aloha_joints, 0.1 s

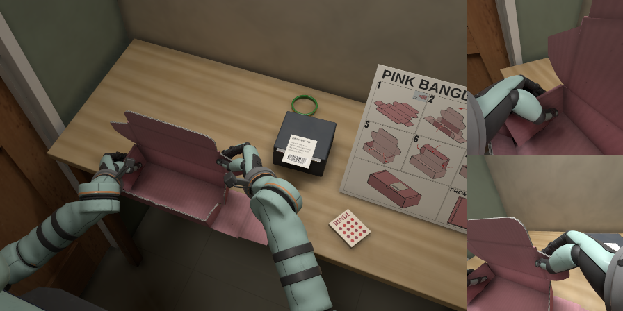R joints 35 44 -23 108 74 -51 69, 547 -105 908, 2 82 -57, 100 2 5, 0, tips 14 34 104, 18 43 105, 4 43 104. L joints 23 6 -30 111 1 -111 156, 516 119 812, 68 -26 -69, -29 -95 8, 15, tips 15 -23 104, 17 -52 105, 3 -50 104. Torso joints 202. Base. Camera 70 -379 1743, 49 26 -83, 40 -92 -5
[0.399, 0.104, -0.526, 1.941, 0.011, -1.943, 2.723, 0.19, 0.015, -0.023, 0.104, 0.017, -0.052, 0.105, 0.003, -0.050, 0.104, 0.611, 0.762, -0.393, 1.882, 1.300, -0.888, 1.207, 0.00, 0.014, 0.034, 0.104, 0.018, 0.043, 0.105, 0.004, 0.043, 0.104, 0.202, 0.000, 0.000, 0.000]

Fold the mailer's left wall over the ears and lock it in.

[0.401, 0.106, -0.524, 1.937, 0.016, -1.941, 2.722, 0.01, 0.013, -0.031, 0.102, 0.017, -0.049, 0.104, 0.004, -0.048, 0.103, 0.611, 0.756, -0.399, 1.876, 1.293, -0.890, 1.208, 0.00, 0.017, 0.062, 0.089, 0.016, 0.023, 0.094, 0.004, 0.034, 0.099, 0.201, 0.000, 0.000, 0.000]
